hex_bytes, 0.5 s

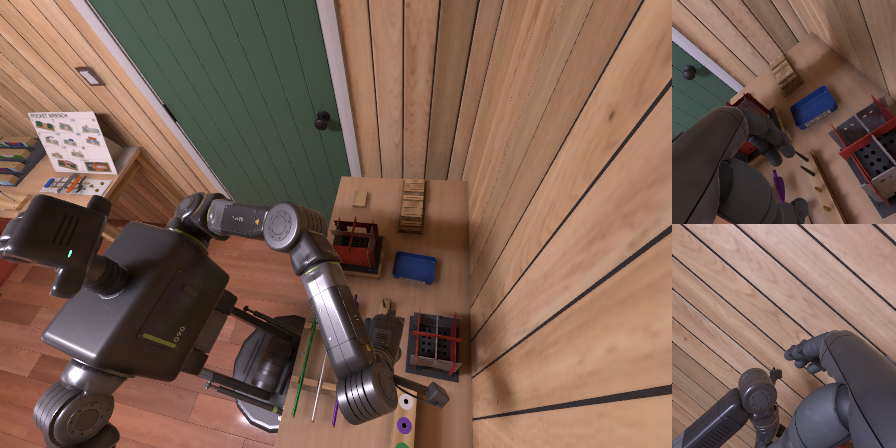R -217 530 -73, 49 -11 87, 84 -19 -50, 96, tips 15 -12 123, 21 106 124, 4 106 125, -13 107 122, -28 104 102. L -1 712 157, 4 100 7, -23 7 -97, 40, tips 15 -19 125, 24 -74 125, 6 -74 125, -10 -40 66, -21 -39 60. Base. Camera 981, -15 82 55, 98 17 0

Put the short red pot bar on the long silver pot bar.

done
